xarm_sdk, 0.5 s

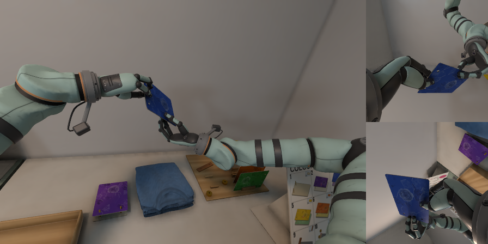R 540 -315 351, 54 42 73, 57 47 -68, 0, tips 12 33 104, 17 43 105, 3 43 105. L 558 -261 421, 32 -87 -38, 58 50 -64, 0, tips 13 -34 104, 20 -43 105, 3 -45 104. Base. Head -40 15. Camera 195 -63 546, 66 -62 -43, -63 -77 15
right.set_servo_cartesian([540.2, -315.5, 350.6, -42.9, 0.7, -51.3])
right.set_gripper_position(0)
right.move_thumb(12.1, 33.1, 104.2)
right.move_index(17.0, 42.8, 105.0)
right.move_middle(2.9, 42.7, 105.2)
left.set_servo_cartesian([558.1, -261.1, 420.9, -121.1, 41.7, 178.5])
left.set_gripper_position(0)
left.move_thumb(13.1, -33.8, 104.1)
left.move_index(19.7, -42.8, 105.3)
left.move_middle(3.0, -44.6, 104.1)
base.move(0.0, 0.0, 0.0)
head.move(-40.1, 15.0)

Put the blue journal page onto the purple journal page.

right.set_servo_cartesian([535.6, -319.4, 347.5, -42.9, 0.7, -51.3])
right.set_gripper_position(26)
right.move_thumb(12.0, 29.9, 104.3)
right.move_index(17.2, 46.1, 105.1)
right.move_middle(2.9, 45.7, 105.5)
left.set_servo_cartesian([558.1, -260.4, 422.5, -121.6, 42.0, 178.1])
left.move_thumb(14.1, -47.9, 99.1)
left.move_index(17.1, -32.6, 100.7)
left.move_middle(3.3, -42.0, 102.9)
base.move(0.0, -0.2, 0.0)
head.move(-40.0, 15.0)
